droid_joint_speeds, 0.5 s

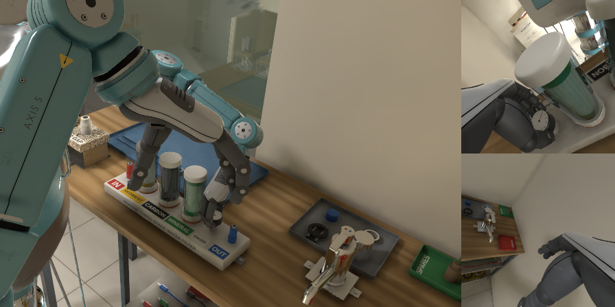R joints 101 57 -42 112 81 -115 47, 416 -302 466, 0 0 -100, 100 -1 0, 96, tips 15 -12 123, 21 106 124, 4 106 125. L joints 80 24 -93 64 120 -72 -90, 481 99 72, 0 0 -100, 50 87 0, 31, tips 16 -22 124, 24 -68 125, 5 -68 125. Torso joints 373. Base. Camera 425 -706 771, 8 84 -53, 99 -3 10

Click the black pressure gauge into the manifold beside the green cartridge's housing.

[0.00, 0.01, 0.01, 0.01, 0.01, 0.00, 0.01, 0.00, 0.000, 0.000, 0.000, 0.000, 0.000, 0.000, 0.000, 0.000, 0.000, 0.04, 0.04, 0.02, 0.09, -0.01, -0.02, 0.06, 0.83, 0.000, 0.000, 0.000, 0.000, 0.000, 0.000, 0.000, 0.000, 0.000, 0.001, 0.000, 0.000, 0.000]
